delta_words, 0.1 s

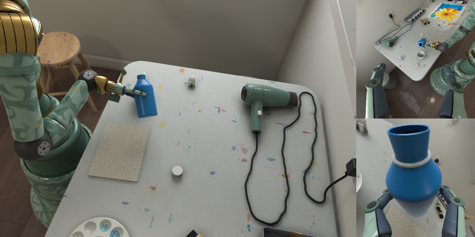R -93 674 601, 96 22 -15, 11 -84 -52, 54, tips 0 -34 96, 0 31 97. L -234 372 910, 44 59 -67, -89 19 -42, 83, tips 0 50 96, 0 -49 97. Camera 787, 2 79 61, 100 -2 0

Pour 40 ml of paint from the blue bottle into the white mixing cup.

R down 6 away 1 tipnear 8 ccw 1 tipright 1 close 15t500523496i500470492 L right 0 tipaway 0
